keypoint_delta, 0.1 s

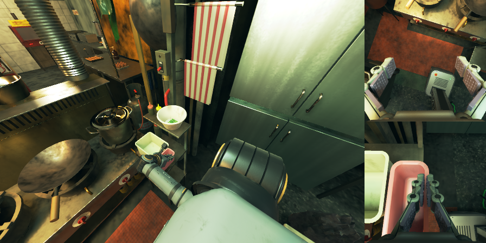R -71 681 409, 44 70 57, 79 0 -61, 2. L -505 278 -134, -41 90 13, 32 2 95, 106. Camera 823, 0 68 73, 100 0 0

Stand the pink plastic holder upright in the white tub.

R498437502499500501493500508 L500500500500500500500500500
